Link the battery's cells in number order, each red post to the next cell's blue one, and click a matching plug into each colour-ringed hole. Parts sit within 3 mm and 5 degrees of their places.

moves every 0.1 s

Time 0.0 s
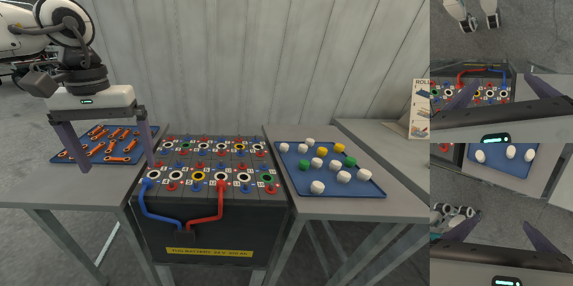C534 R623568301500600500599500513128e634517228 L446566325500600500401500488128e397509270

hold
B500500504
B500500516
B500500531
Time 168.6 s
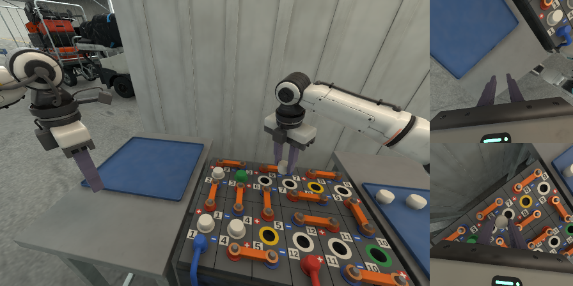C534 R555595357518598511556499417037e595543298 L426581326500600500573500432029e384533267

R467508504
R478509503
R490511501
R497511500
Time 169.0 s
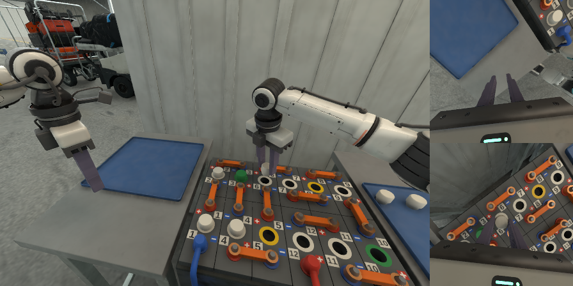C534 R544599359518598512556500417037e588545302 L426581326500600500573500431029e384533267

R500507500
hold
hold
R501508499
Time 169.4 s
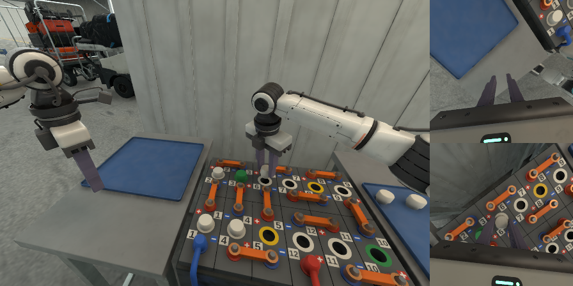C534 R544601359518598512556500417037e588546302 L426581326500600500573500431029e384533267

R501517499
R501520499
R500516500
R500512500e500502500
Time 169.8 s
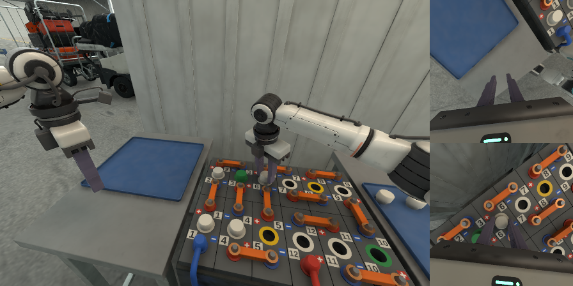C534 R544608358518598512556500417037e589549301 L426581326500600500573500432029e384533267

R501511500
R501510501
R501514501
R501515501
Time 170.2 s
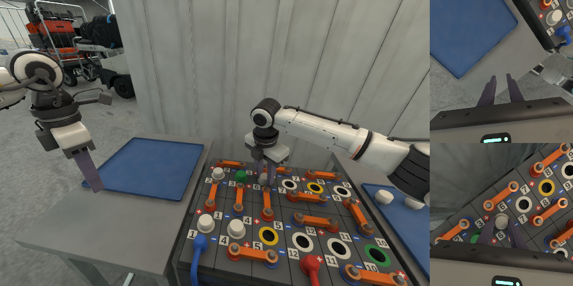C533 R544610359518598513556501417037e589550302 L426581326500600500573500432029e384533268

hold
R501512501
hold
R501510501
R501505500
R500500500
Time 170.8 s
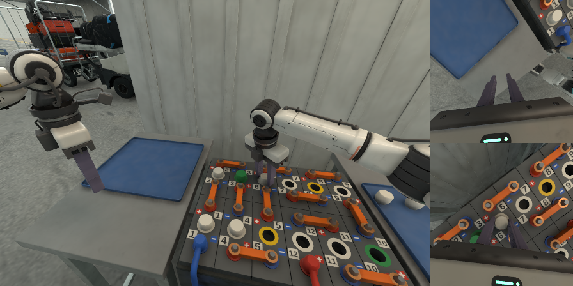C534 R544610359518598512556500417037e589550301 L426581326500600500573500432029e384533267

R500498500
hold
hold
R500498500500500500513
hold
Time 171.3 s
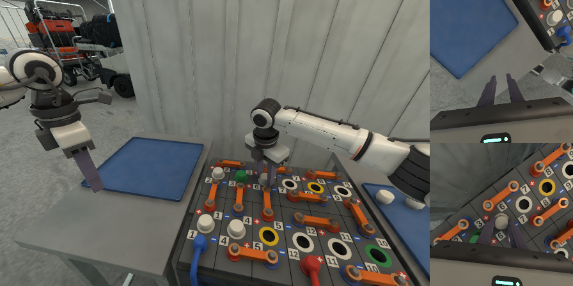C534 R544610358518598512556500417037e589550301 L426581326500600500573500432029e384533267

hold
hold
hold
hold
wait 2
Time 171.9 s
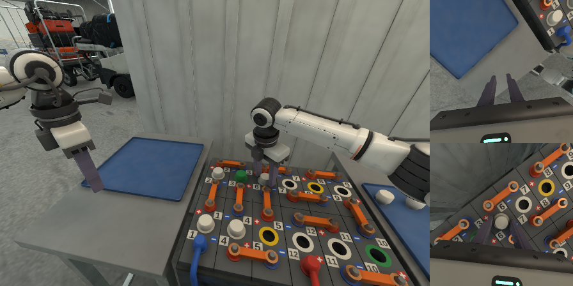C534 R544610358518598512556500417050e589550301 L426581326500600500573500431029e384533267

R500491500
R502481499
R514476496499500501500
R530478492499500502500
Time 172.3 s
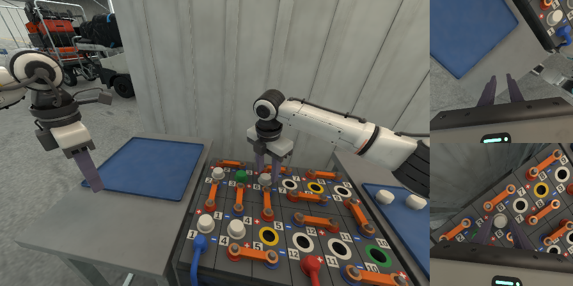C534 R547603358517598511556500417050e591547300 L426582326500600500573500432029e384533267

R543485489499500502500
R551494487498500502500e539496478
R553499487498500502500e539498474
R553500487498500502500e537499471
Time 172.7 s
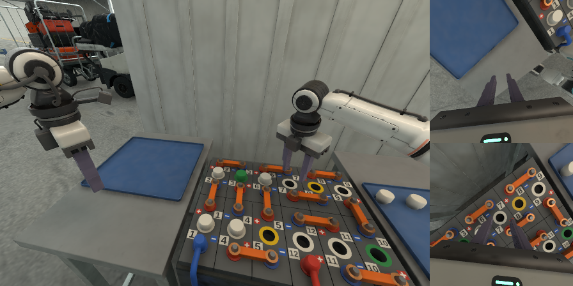C534 R567599352514599510556500417050e607545290 L426581326500600500573500432029e384533267

R553500486498500502500e533499471
R553501486498500502500e531498469
R553500487
R553499487498500501500
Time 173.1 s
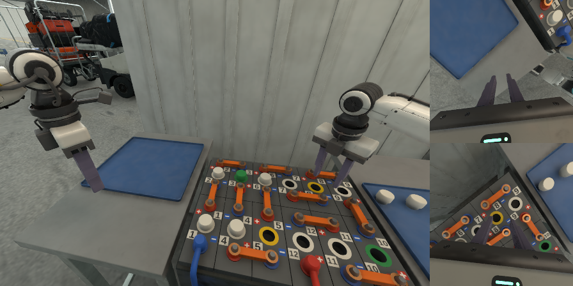C534 R591599346511599508556500417050e621544277 L426581326500600500573500432029e384533267

R552500486498500502500
R553500486498500502500
R554501486498501502500
R553500486499501502500
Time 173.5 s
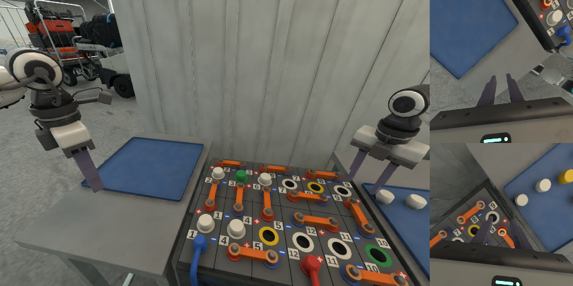C534 R614599340507600505556500417050e629544265 L426581326500600500573500432029e384533267

R553500487499500501500
R553500487498500501500
R553500487498500502500
R552500486499500502500
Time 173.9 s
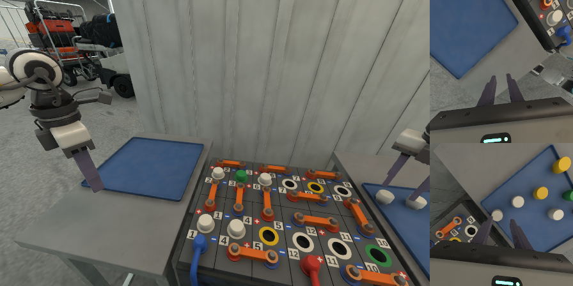C534 R637599334504600503556500417050e632543258 L426581326500600500573500432029e384533267

R553500486499500501500
R552500487499500501500
R549500488499500501500
R544501489499500501500
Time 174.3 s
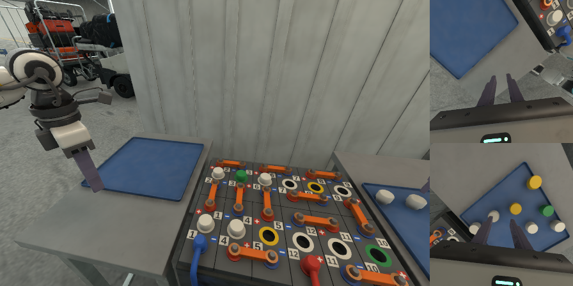C534 R659599328501600501556501417050e632543258 L426581326500600500573500432029e384533267

R534502492
R523502495499500500500
R511503498
R504504500
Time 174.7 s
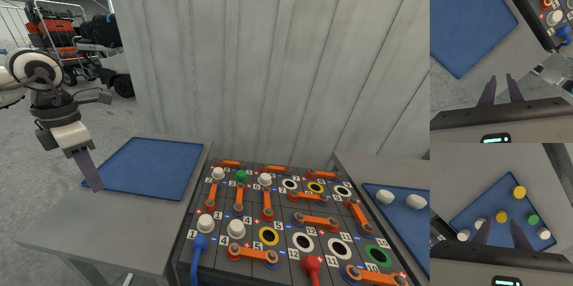C534 R670600325499600500556501417050e630543262 L426581326500600500573500432029e384533267

R501504500
hold
hold
hold
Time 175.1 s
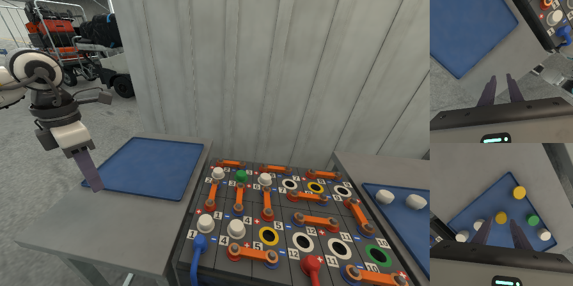C534 R670601325500600500556500417050e630543262 L426581326500600500573500432029e384533267

R500516501
R499530501500500499460e502506498
R500525501500500500460e501504497
R500510501500500500460
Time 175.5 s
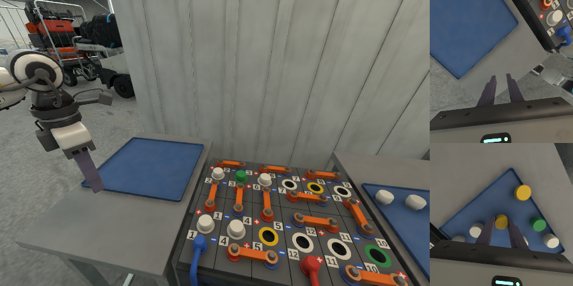C534 R670610326500600500556500417037e631545261 L426582326500600500573500432029e384533267

R500502500500500500462
hold
hold
hold
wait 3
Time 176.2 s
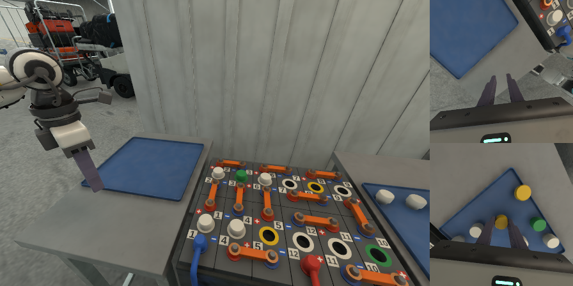C534 R670610326500600500556500417036e631545261 L426581326500600500573500432029e384533267

R500492500
R499481500
R492470499
R482465498
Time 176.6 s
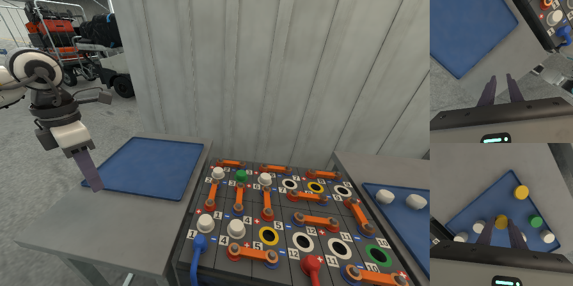C534 R668603325500600500556500417036e631543261 L426581326500600500573500431029e384533267

R467473496
R454486494
R447496493
R445499493
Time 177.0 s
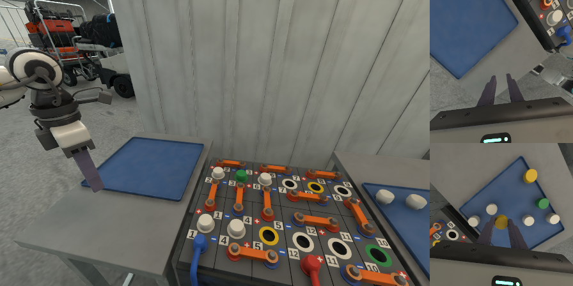C534 R651595324501600500556499417036e634542251 L426581326500600500573500432029e384533267

R445501493
R445501493
R445501494
R445501494
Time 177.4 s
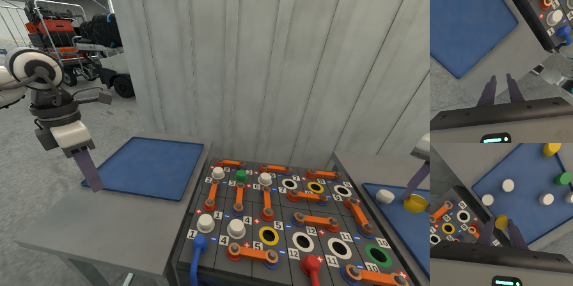C534 R627595321501600500556499417036e635541247 L426581326500600500573500432029e384533267

R445501494
R444500494
R444500494e497500513
R445501494e495499517 Le500498500
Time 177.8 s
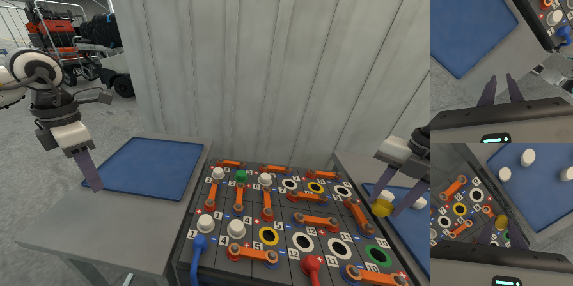C534 R603595318501600500556500417036e634542251 L426582326500600500573500431029e384533267

R446501494e494501521
R446500494e491503526
R446500493e488502528
R446500493
